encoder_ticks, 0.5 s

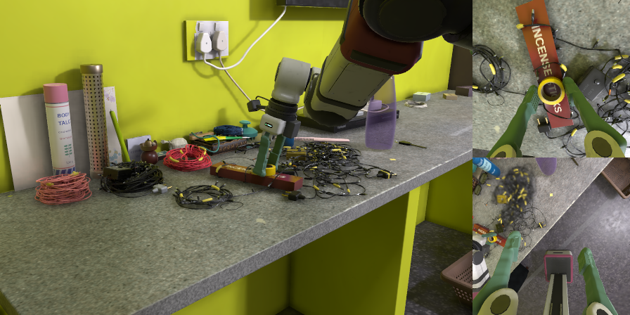R joints 89 12 33 -157 105 -145, 620 -51 312, 22 12 -97, -31 -93 -18, 100. L joints 51 13 46 1 -92 63, 581 330 44, 7 23 -97, 86 -51 -5, 41. Torso joints 712. Camera -392 372 355, 96 3 -29, 3 -100 0
3061,2188,2421,261,3240,400,100,2629,2201,2567,2065,998,2762,41,712

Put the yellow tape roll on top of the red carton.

3062,2188,2418,260,3238,400,100,2629,2200,2563,2064,1003,2762,60,711
